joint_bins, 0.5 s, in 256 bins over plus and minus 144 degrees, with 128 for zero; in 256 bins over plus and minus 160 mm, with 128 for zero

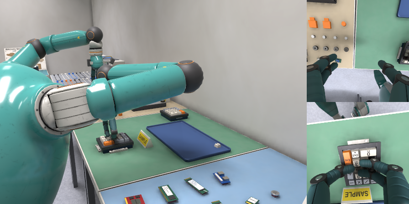R joints 119 55 -74 136 97 -87 45, 329 -67 38, 0 0 -100, 46 89 -1, 7, tips 0 -15 130, 12 11 131, -12 7 129. L joints 130 75 -73 108 -69 99 -49, 473 186 171, 1 0 -100, -41 -91 0, 97, tips 0 58 145, 12 -57 146, -12 -57 147. Torso joints 342. Base. Camera -238 -799 417, 71 65 -26, 67 -74 -3

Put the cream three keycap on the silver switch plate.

128 128 128 128 128 128 128 18 128 123 130 128 134 130 128 130 128 128 128 128 128 128 128 128 198 128 128 128 128 128 128 128 128 128 128 128 128 128
